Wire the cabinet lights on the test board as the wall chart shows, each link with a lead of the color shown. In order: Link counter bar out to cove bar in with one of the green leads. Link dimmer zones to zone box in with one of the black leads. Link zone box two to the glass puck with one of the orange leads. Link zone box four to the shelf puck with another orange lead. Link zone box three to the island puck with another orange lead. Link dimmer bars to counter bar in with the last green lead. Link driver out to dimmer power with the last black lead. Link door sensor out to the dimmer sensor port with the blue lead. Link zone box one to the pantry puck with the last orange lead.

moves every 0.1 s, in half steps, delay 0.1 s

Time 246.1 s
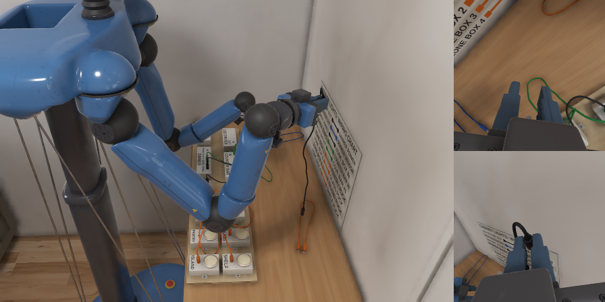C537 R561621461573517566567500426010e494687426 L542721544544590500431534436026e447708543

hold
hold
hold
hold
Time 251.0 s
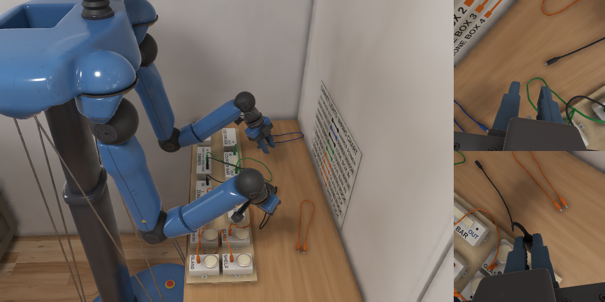C537 R532715453533585541574504433010e447709434 L542721544544590500431534436026e447708543

R487534457
R505540509497502499500
R507528521
hold
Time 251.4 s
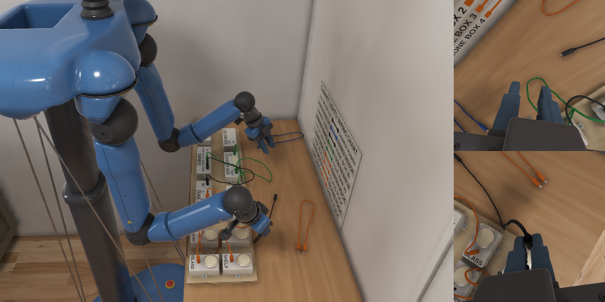C537 R529722443537587534567500426010e438710435 L542720544544590500431534436026e447708543

hold
hold
L501504493511506508500
L502512483526512518500
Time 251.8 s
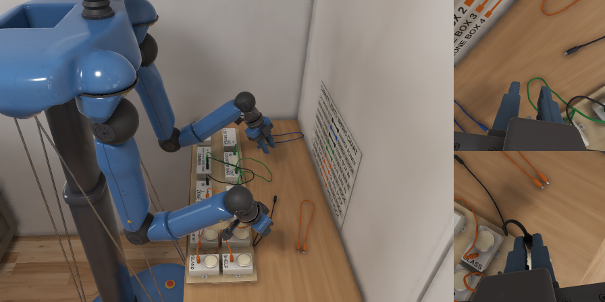C537 R529723444537587533567500426010e438710435 L542721544544590500431534436026e447708543

L506528462536518528500
L511546441542526534500
L515564428544532537500
L516574422545536537500
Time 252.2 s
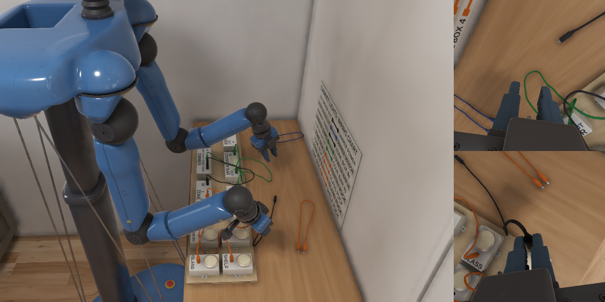C537 R529723444537587533567500426010e438710435 L543727536527594518417533455026e456706538

R500500500 L512578427544540533500
L508582436543542531500
L507580455542540530500
L506574474539538524500
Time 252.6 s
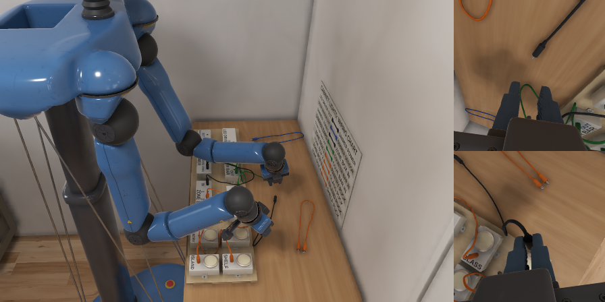C537 R529723444537587533567500426010e438710435 L547745521512588545402517492026e467700526

L503558489529532518500
L502538499518522513500
L502520503509510504500
hold
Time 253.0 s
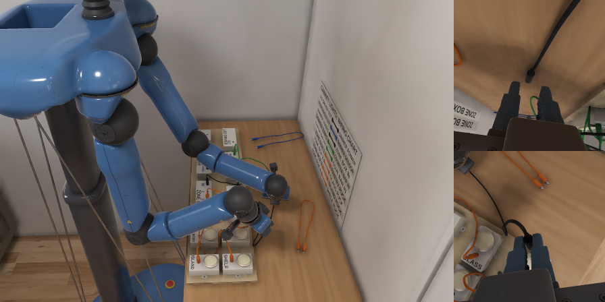C537 R529723444537587533567500426010e438710435 L548758517511577562402500517026e473695519

hold
L498500501498500501500
hold
L500500500500500500500
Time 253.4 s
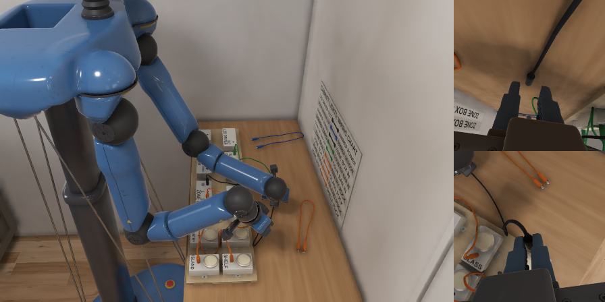C537 R529723444537587533567500426010e438710435 L548758517512577563402500519026e473695519

hold
L501508506
L502518512
L503522517
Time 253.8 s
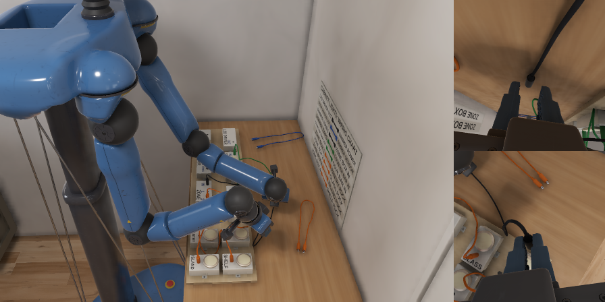C537 R529723444537587533567500426010e438710435 L548760518512577563402500519026e473695519

L505522518
L503516514
L501508506
L499504503
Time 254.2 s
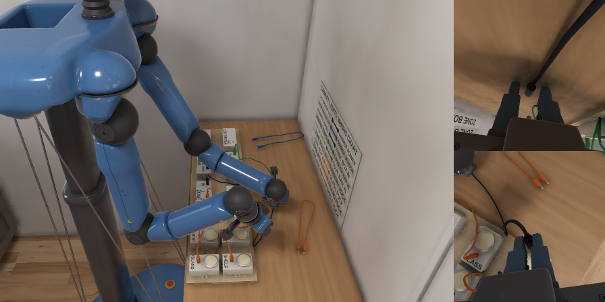C537 R529723444537587533567500426010e438710435 L549764522512577563402500519026e474695520

L499502503500500500475
hold
hold
hold
hold
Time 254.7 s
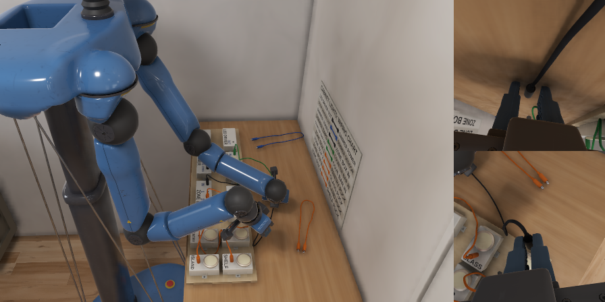C537 R529723444537587534567500426010e438710435 L549764522512577563402500519026e474695520

hold
hold
hold
R503482501500500496500 L504476500494488494500
R505462502501502490500 L512448498485474485500
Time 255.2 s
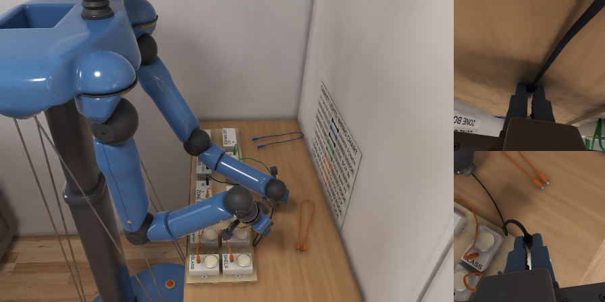C537 R529723444537587533567500426010e438710435 L548764522512577563402500519011e474695520

R513446507503504485500 L522422495474464478500
R525438511505504481500 L533406493465460474500
R544440517506504478500 L546398488457462469500
R562450521506506478500 L556400485453468464500
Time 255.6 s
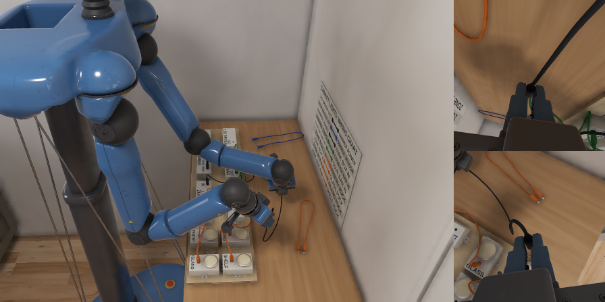C537 R533712445547581534565495424010e440710434 L553749521511586550402517492011e474696523

R572460522508506482500 L558404486449474462500
R576470526511506483500 L554406486448478460500
R579478527512506484500 L548410487445480459500
R578486530511506487500 L543416487444484460500
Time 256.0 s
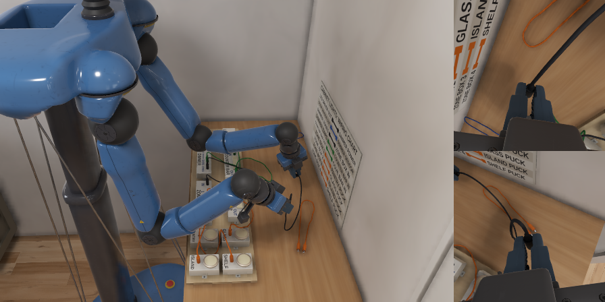C537 R548703450559572537561490421010e449709434 L566727517529594519414535462011e476696529

R578492530509506488500 L542424488443486463500
R580496529510506490500 L540434489441486464500
R582502528511508491500 L539448492439486468500
R579506527510510492500 L535460497438486475500
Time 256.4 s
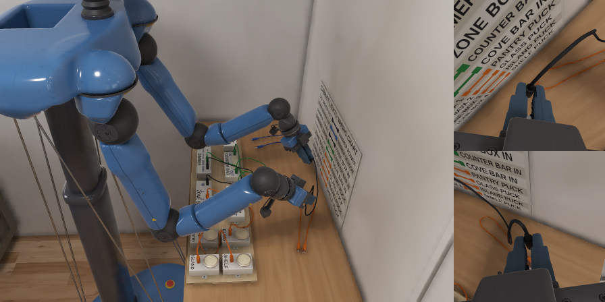C537 R566701457567563540556492418010e459706435 L575710515555582485431534436011e473698536

R567508522512512493500 L523474501442486482500
R551506517513512495500 L511488503451486486500
R525504509509508495500 L502494503471492493500
R504502500503504498500
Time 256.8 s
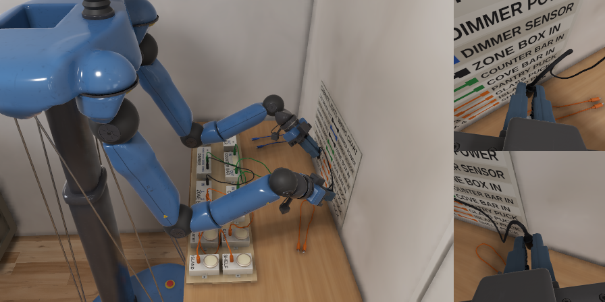C537 R581703462573556539549497413010e466704436 L581704515569560461443512419011e467702541

hold
R499500498
hold
hold
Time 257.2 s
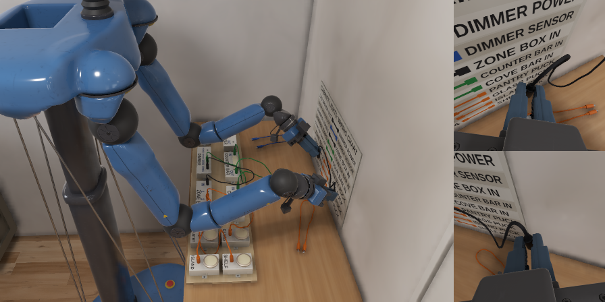C537 R581703462574555539548498412010e466704437 L580703515570558459444509418011e467702542

hold
R501500502
hold
hold
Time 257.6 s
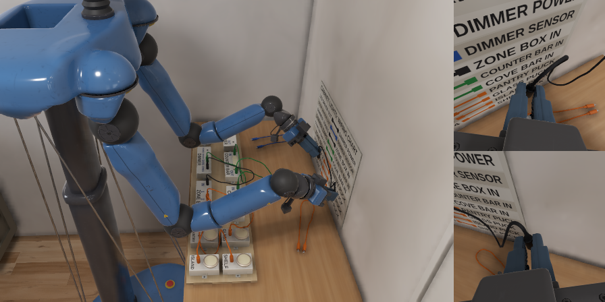C537 R582703463574555539548498412010e466704437 L580703515570558459444509418011e467702542

hold
hold
L500500500
B499501500
B497505502
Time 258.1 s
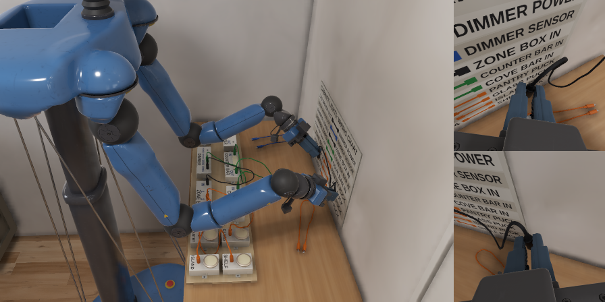C537 R582703463574555539548498412010e466704437 L581703515570559459444509418011e467702542

B494511504
L497498504499500498500 B491518505
R495496507 B489523507
B486528509
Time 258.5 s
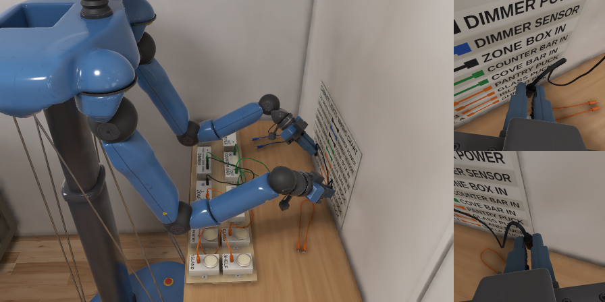C537 R580703468573555540549499413010e464704442 L578703520570558460445510417011e463702547

B483533511
B481537512
B479540513
B477543514
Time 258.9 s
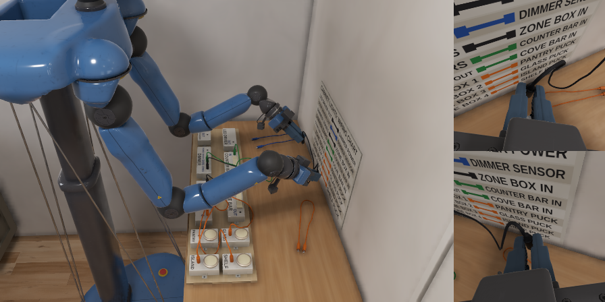C537 R572703488572555542552498414010e457704457 L569703540572558462447510415011e453702562

B476545515
B476546515
B475548515
B475548516
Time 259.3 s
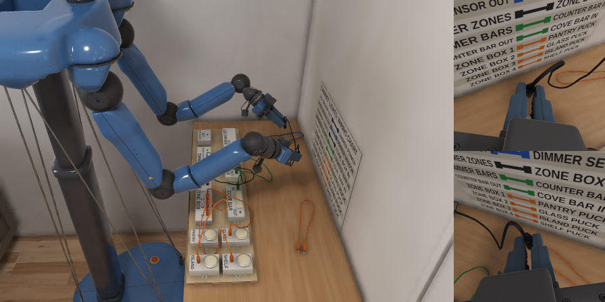C537 R560703514570555545555498417010e447704479 L555703566574558465451510413011e439702583

B475546516
B476545515
B478543514
B480540513
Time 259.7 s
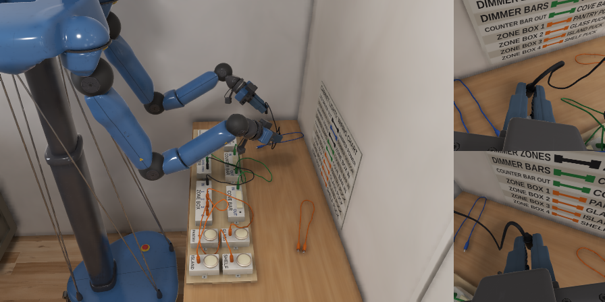C537 R547703542568555548559498419010e436704500 L539703594575558469456509411011e422702605

B481536511
B483532510
B486527509
B489522507
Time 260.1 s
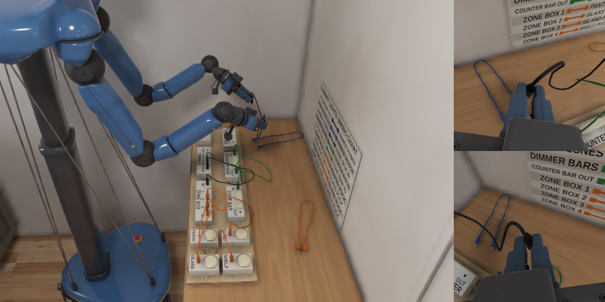C537 R535703563566555551562498422010e426704517 L525703614576558471459509409011e408702621

B491516505
B494510504
B498505502
hold
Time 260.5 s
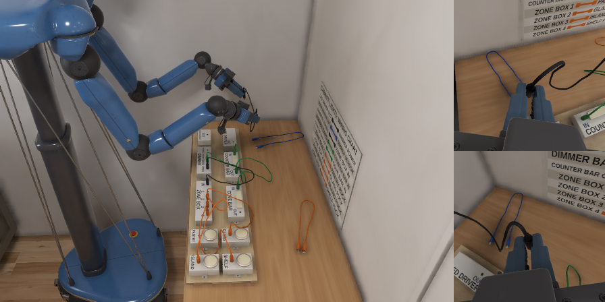C537 R530703573565555552563498423010e421704525 L518703624577558473460509409011e402702628

hold
hold
hold
hold
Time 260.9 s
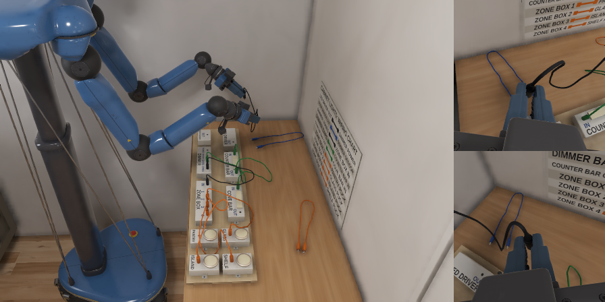C537 R530703572565555552564498423010e421704525 L519704623577558473460510409011e402702628

R493522504498504501500 L498514501499500503500
R487552505499508503500 L499534498
R467570514499508503500 L499552494498500505500
R445574524 L498562488499500507500
